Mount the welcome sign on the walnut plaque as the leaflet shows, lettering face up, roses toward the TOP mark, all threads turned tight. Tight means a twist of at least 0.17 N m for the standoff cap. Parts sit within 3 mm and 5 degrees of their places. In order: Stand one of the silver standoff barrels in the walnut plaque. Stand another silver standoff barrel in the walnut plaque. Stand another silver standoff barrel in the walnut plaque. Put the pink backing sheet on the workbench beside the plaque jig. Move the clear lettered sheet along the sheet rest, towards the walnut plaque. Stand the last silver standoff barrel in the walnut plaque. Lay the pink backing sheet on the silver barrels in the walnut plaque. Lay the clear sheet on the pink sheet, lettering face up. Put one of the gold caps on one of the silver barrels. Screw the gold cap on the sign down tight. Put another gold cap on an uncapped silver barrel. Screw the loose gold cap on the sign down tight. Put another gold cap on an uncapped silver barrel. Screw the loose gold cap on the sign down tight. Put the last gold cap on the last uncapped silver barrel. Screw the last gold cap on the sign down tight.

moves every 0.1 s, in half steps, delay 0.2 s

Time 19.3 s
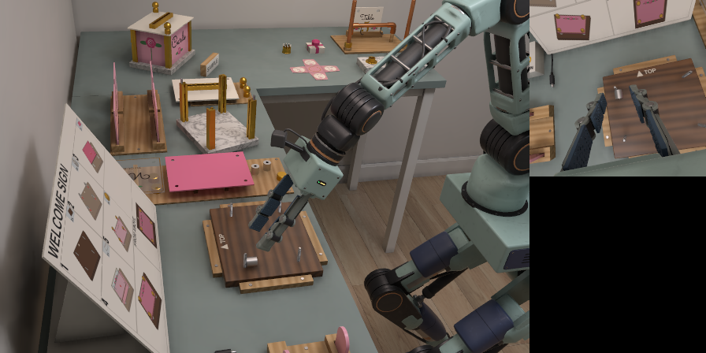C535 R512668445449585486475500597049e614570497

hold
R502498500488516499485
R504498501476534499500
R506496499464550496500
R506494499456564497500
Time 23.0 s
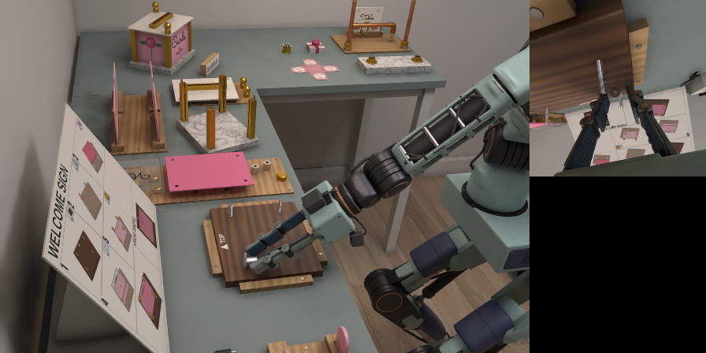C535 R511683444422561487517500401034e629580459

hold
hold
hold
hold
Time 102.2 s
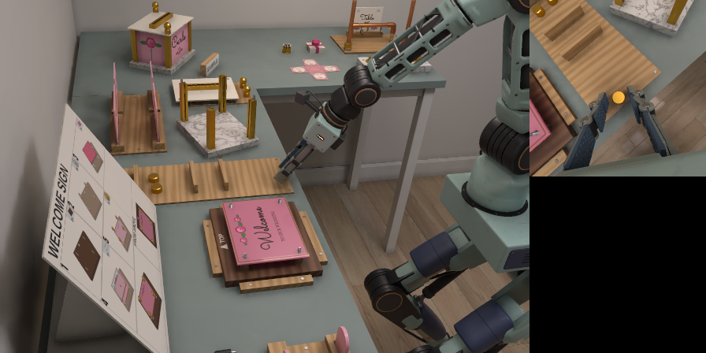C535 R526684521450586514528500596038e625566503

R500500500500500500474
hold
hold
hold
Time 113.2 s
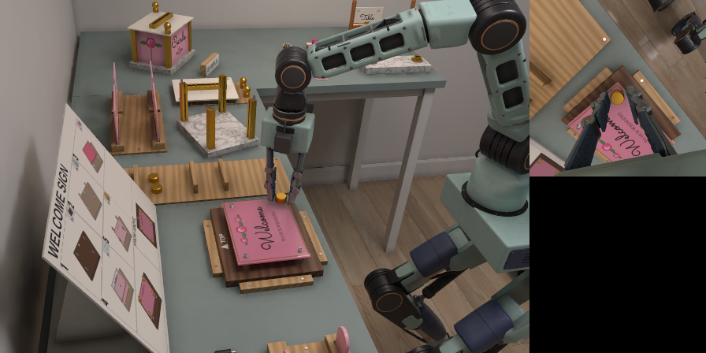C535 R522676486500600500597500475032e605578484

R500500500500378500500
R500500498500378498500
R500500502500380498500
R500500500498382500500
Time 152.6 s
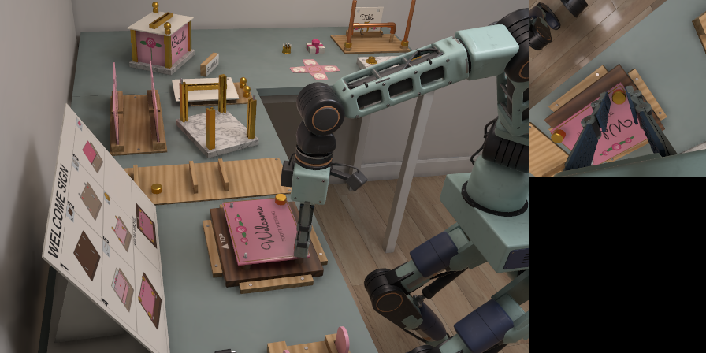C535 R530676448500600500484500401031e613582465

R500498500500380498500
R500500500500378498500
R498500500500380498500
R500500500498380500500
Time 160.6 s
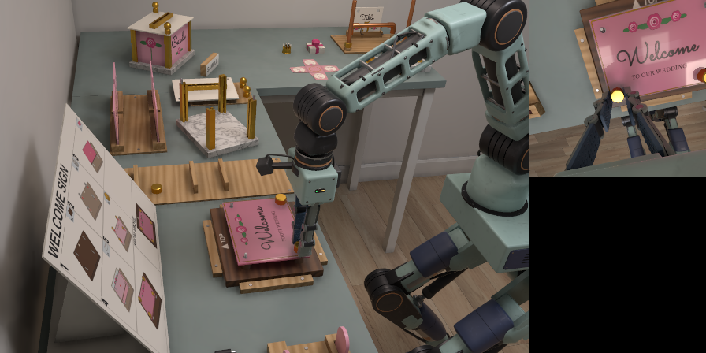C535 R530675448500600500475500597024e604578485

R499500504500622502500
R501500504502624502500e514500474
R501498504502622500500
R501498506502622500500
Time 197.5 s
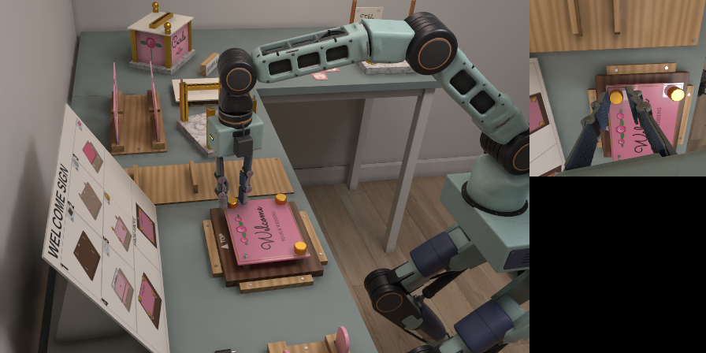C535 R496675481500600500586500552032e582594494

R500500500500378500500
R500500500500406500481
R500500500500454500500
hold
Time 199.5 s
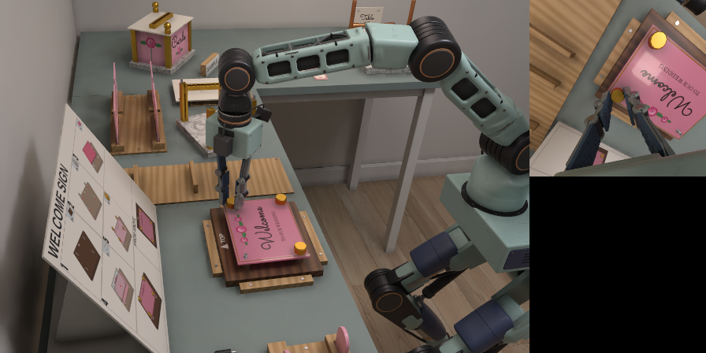C535 R495676480499600499581500441024e583594488

R507498504500622500500
R505498503500622498500
R505498503500622498500e500514473
R505498503500624500500
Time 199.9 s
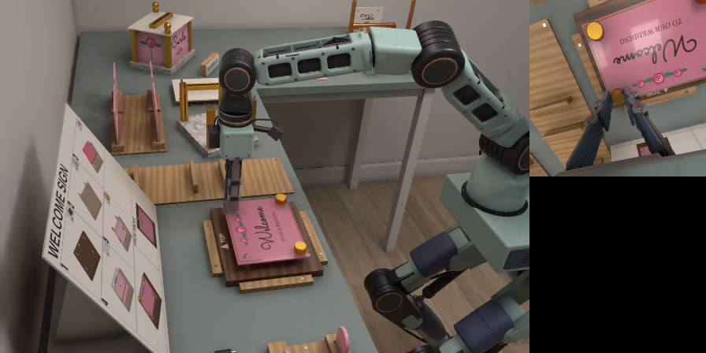C535 R496676480499600499505499400023e584595484

R506498501502624500500
R506498501500624500500
R506498501500624500500
R506498501500622500500
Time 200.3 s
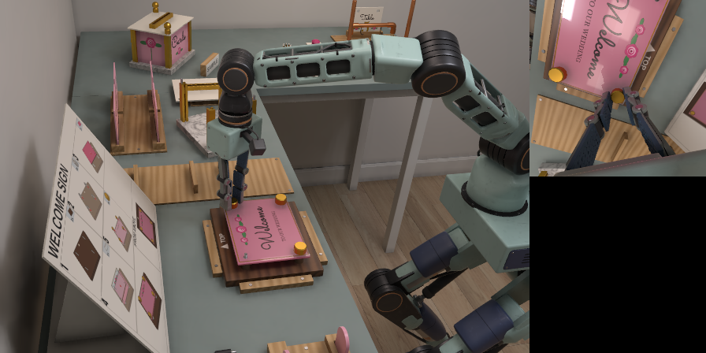C535 R496676480499600500425499434023e584597479

R506498501500624500500
R506496501500624500500e500518473
R506496501502622500500
R506496501502596500500
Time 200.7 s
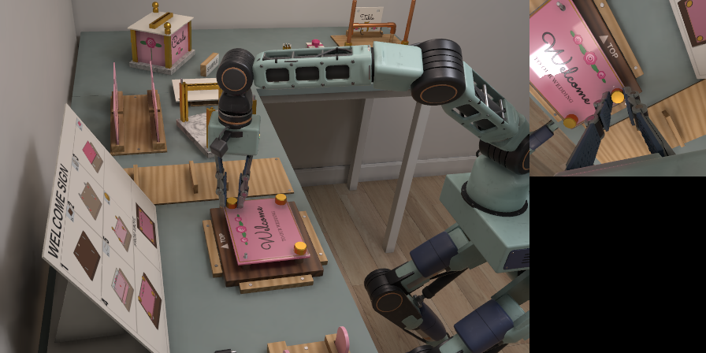C535 R496676480499600500400499507023e584600475

R504498501500550500500
hold
hold
R506496501500500498510
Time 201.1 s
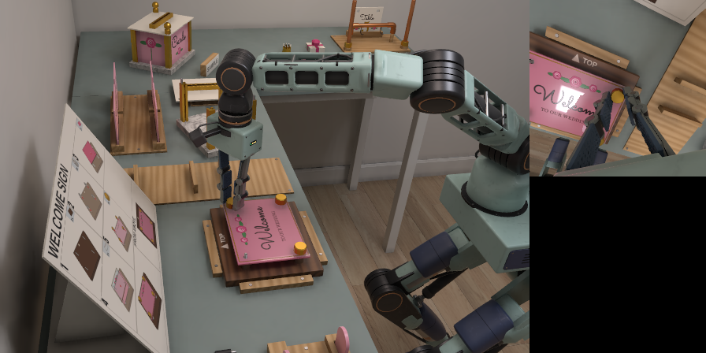C535 R496676480499600500425500567023e584602471

R506496501502500498508
hold
R498500498500502500500
R498500500500494500500
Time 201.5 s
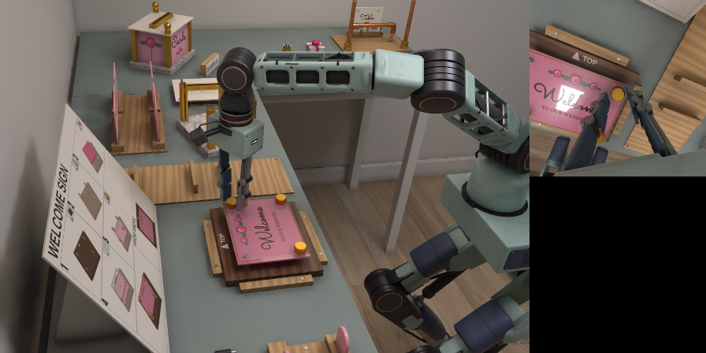C535 R496675481500600500425500566032e584602471

R500500500500450500500
R500500500498404498500
R500500502498384498500
R500502502500380498500
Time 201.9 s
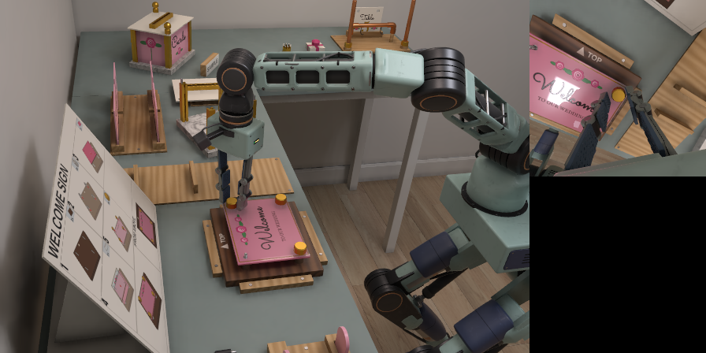C535 R496675480500600500411500546031e584602472

R500500498500378500500e503486515
R500498500498382500500
R500500500498380498500
R500500502500380498500
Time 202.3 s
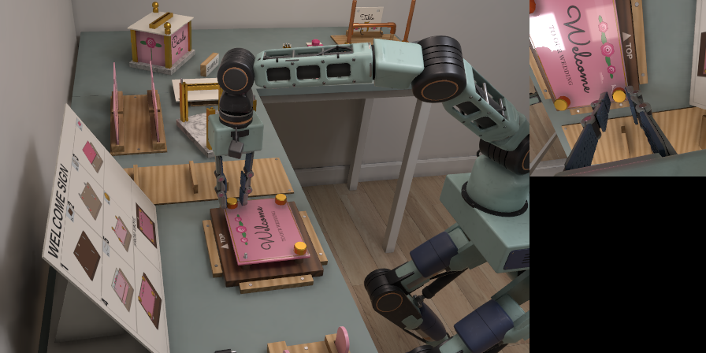C535 R496676480500600500408500460031e584599476

R500500500500380498500
R500500500500380500500e501490515
R500500500498380500500
R500500498498380498500
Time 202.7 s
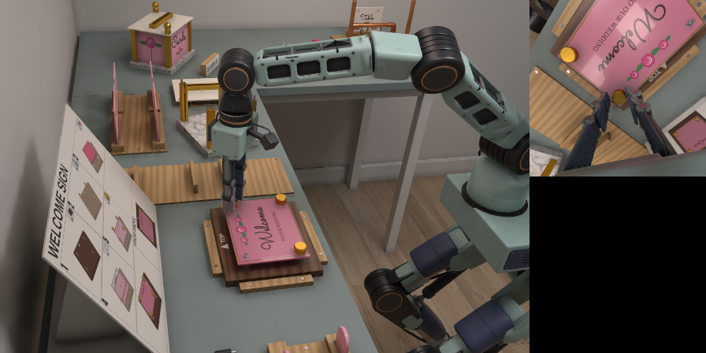C535 R496675481500600500475500403031e583597481

R500500500500380498500
R500500500500380500500
R500500500500380500500
R500500502500382498500
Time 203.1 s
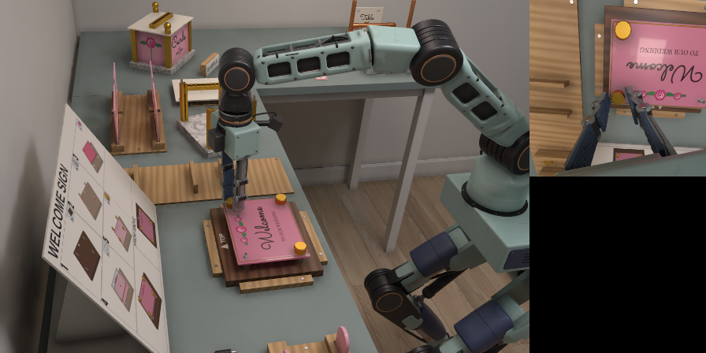C535 R496676480500600500560500420031e583595485

R500500500500382498500
R500500500500378498500
R500500500500380498500e497500516
R500500500498380498500
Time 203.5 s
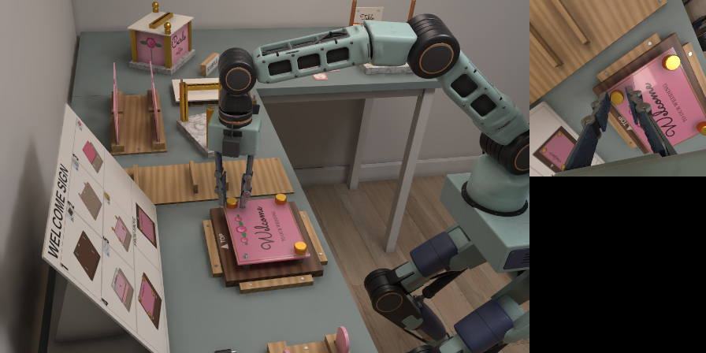C535 R496675481500600500600500497031e582594491

R500500500498380500500
R500500500498382500500
R500500498500382500500
R498500500500386500481
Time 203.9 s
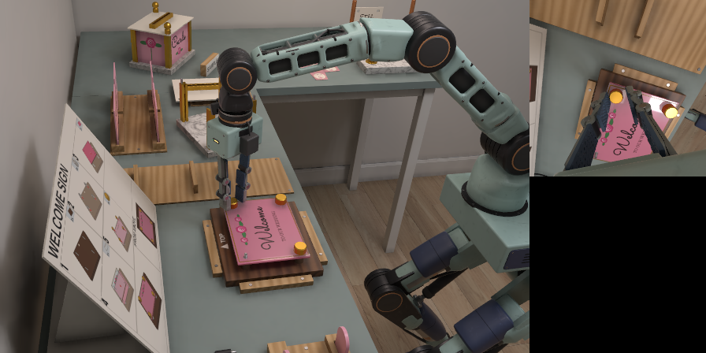C535 R496675481500600500564500577031e582594495

R500500500500430500500
R500500500500476500500
hold
hold
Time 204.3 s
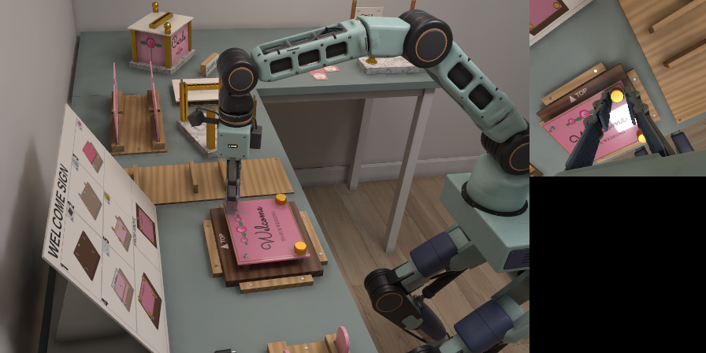C535 R496675480500600500505500600025e581594499

hold
R500500502500510500500
R500500502500550500500e501500484
R502500502500594500500
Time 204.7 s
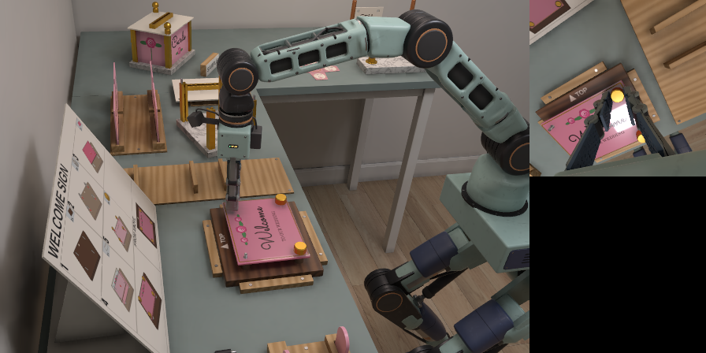C535 R496675480500600500504500600024e581594499

R502500502502618500500
R501500504502622500500
R501500504502622500500
R503500505502624500500
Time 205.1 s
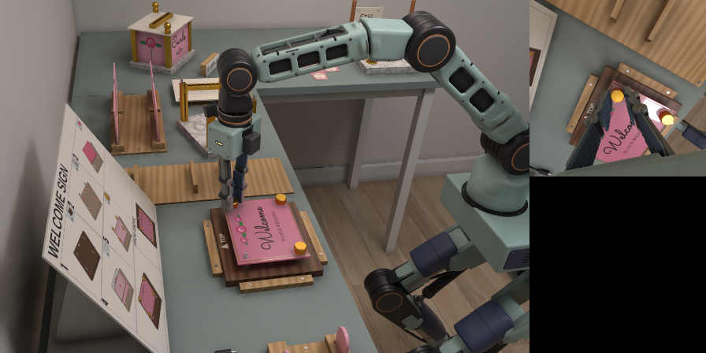C535 R496675480500600500567500574024e582593496

R503500505502622500500
R503500507502622500500
R505500507502622500500
R505498505502624500500e506504471
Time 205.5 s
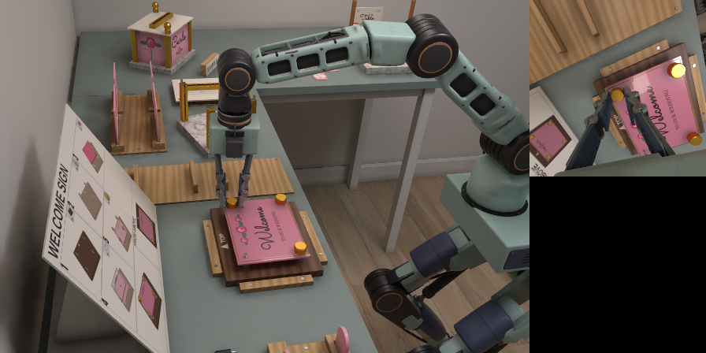C535 R496676480500600499600500494024e582594491

R507498506502622498500
R507498506502622498500
R507498506502622498500
R507498504502622498500
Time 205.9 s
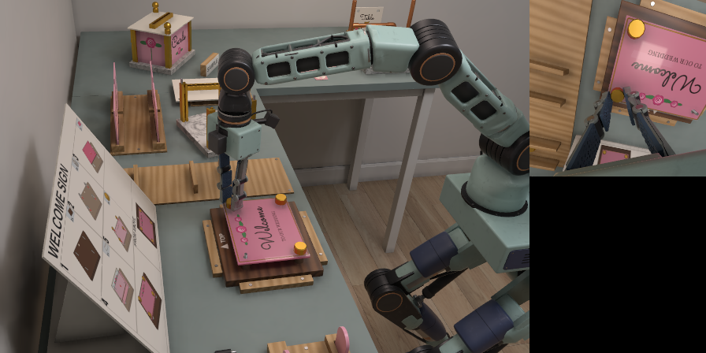C535 R495676480499600499557500418024e583595486

R507498504500622498500
R507498504500620500500
R508498502500620498500e504512470
R508498502500620498500e500514469
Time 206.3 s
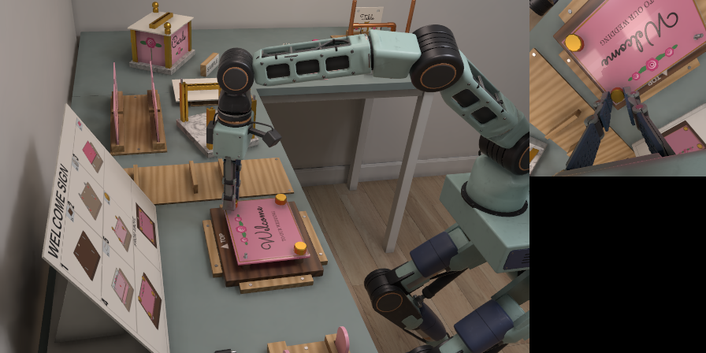C535 R495676480499600499471499404024e583596482

R508498500502624498500
R508498500502624500500
R506498499500622500500
R506498499500622500500
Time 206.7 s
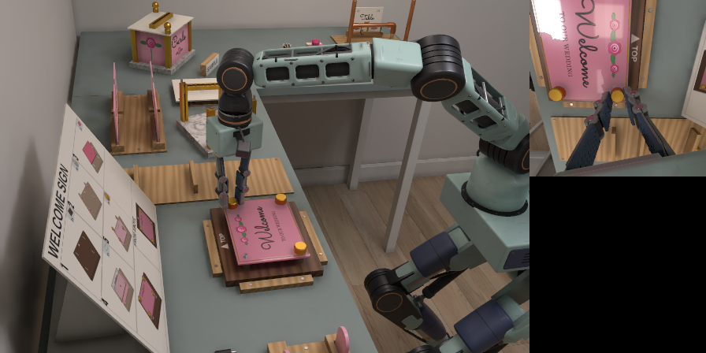C535 R495676481499600500412499453024e584599477

R504498499500620500500
R504496499500612500500
R504496499500572500500
R504496499502526500500
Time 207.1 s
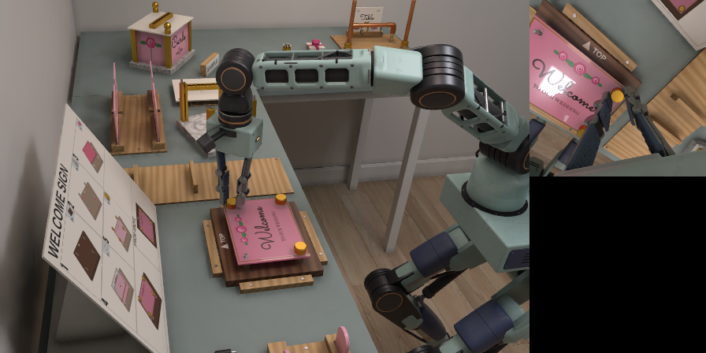C535 R496676481500600500413500550024e584601473

hold
hold
R502496500500500500510
R502496500500500500508
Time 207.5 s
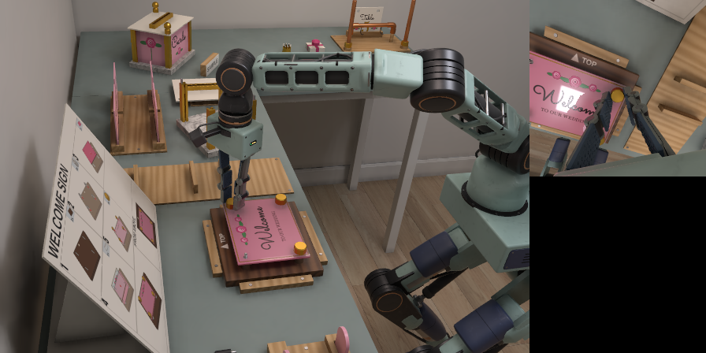C535 R496676481500600500426500567024e584602471

R502498498
hold
R500500500500492500500
R500500500500452498500
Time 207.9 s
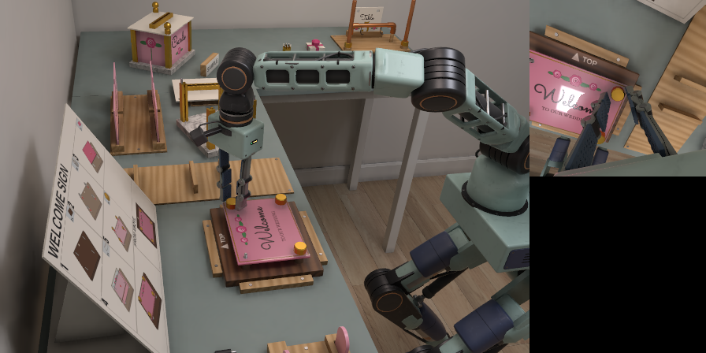C535 R496675480500600500426500567032e584602471

R500500500500406498500e499494512
R500500500498386498500
R500500500498382498500
R498500500500380500500
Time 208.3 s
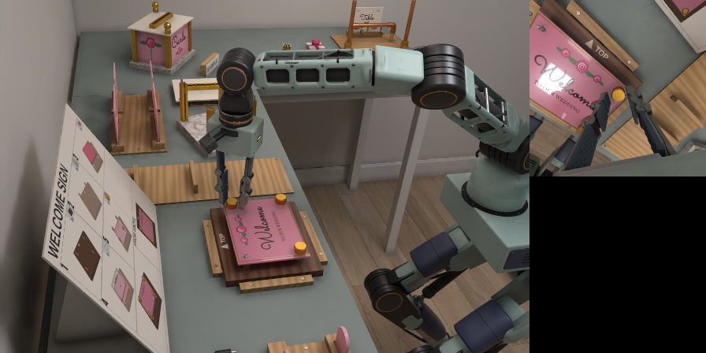C535 R496675480500600500404500526032e584601473

R500500500500380500500
R500500500498382498500e498492518
R500500502498382498500
R500502498500382498500
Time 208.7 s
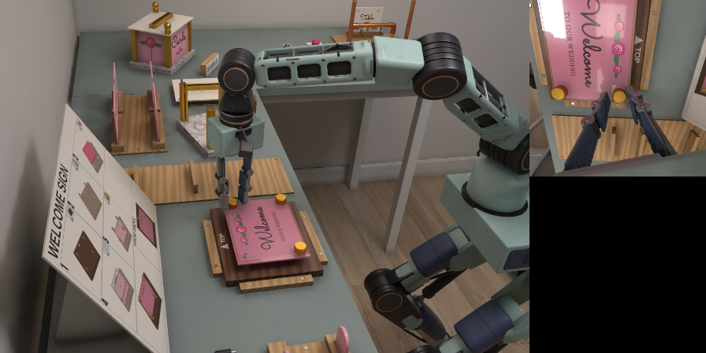C535 R496675480500600500413500451032e584598477

R500500500500380500500
R500500500500382500500
R500500502500380498500
R500500500500380498500
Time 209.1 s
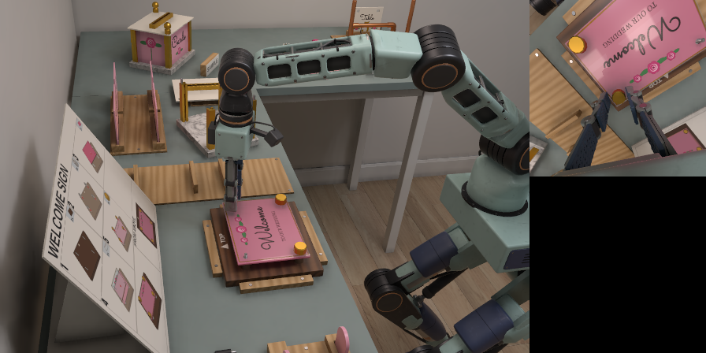C535 R496675481500600500494500400032e584596482

R500500500498384498500e499496516
R500498500498382498500
R500502498500382498500
R500500500500382500500
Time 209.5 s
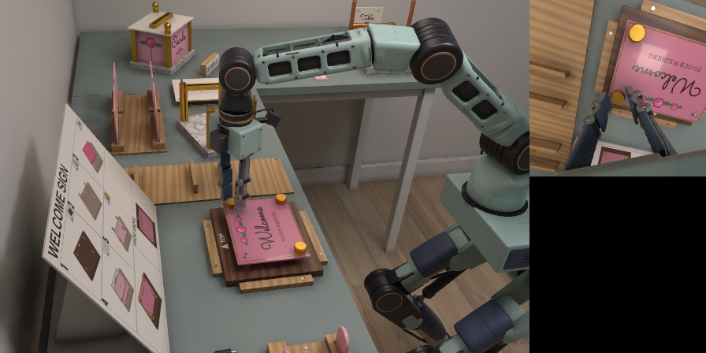C535 R496675481500600500574500433032e583595486

R500500500500382500500
R500500502500382498500
R500500500498390498481
R500500500498430500500
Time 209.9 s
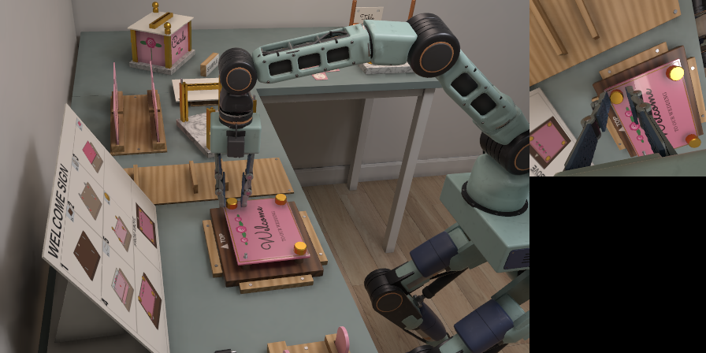C535 R496675481500600500600500505032e583594491

R500500500500476500500
hold
hold
hold
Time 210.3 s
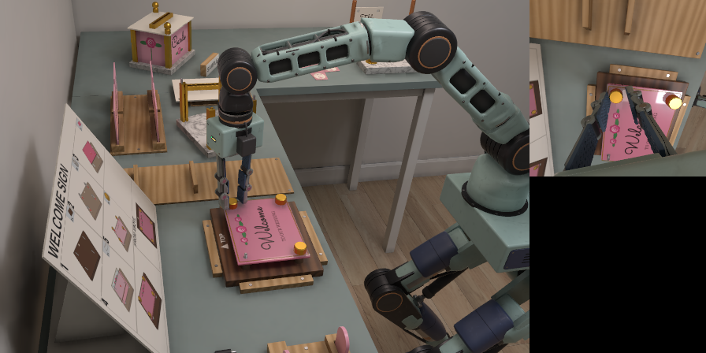C535 R496675480500600500583500555029e582593494

hold
hold
R503500503500510500500
R503500503500550500500
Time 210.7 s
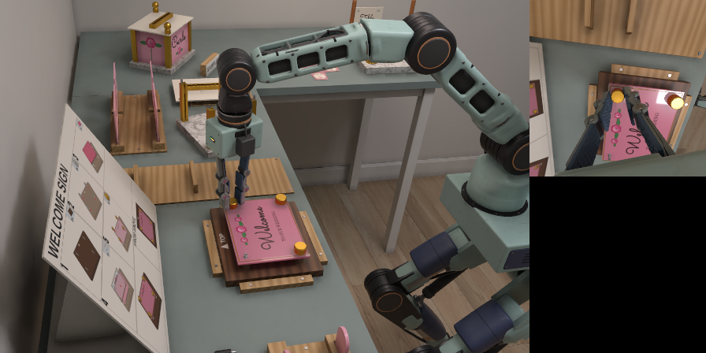C535 R496675480500600500583500555024e582594494

R503500503500596500500
R503500503500616500500e504504472
R505500503502620500500
R505500503502620500500
